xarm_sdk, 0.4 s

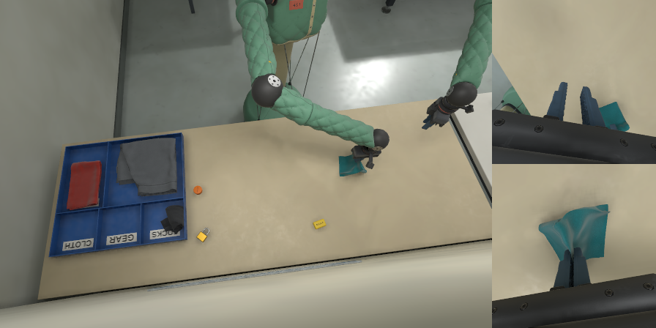R 867 27 77, 0 0 -100, -26 -97 0, 3. L 854 311 223, 0 0 -100, 74 -67 0, 22. Base. Camera 1153 -619 1237, -36 11 -93, 33 94 -2
right.set_servo_cartesian([866.9, 27.3, 76.7, 180.0, -0.1, -14.8])
right.set_gripper_position(19)
left.set_servo_cartesian([853.7, 311.4, 222.9, 179.9, -0.1, 47.8])
left.set_gripper_position(172)
base.move(0.0, 0.0, 0.0)

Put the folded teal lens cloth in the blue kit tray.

right.set_servo_cartesian([875.8, 25.9, 125.8, 181.4, -0.1, -24.1])
right.set_gripper_position(0)
left.set_servo_cartesian([854.1, 311.7, 222.4, 179.9, -0.1, 47.8])
